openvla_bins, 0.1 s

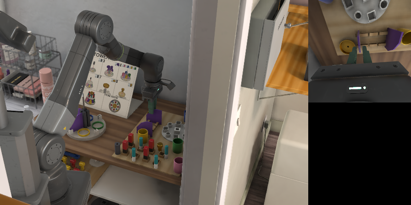R -7 30 1880, -1 84 54, -40 49 -77, 16. Base. Camera 1126, 1 -84 -55

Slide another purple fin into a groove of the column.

128 131 130 128 128 128 37 128 128 128
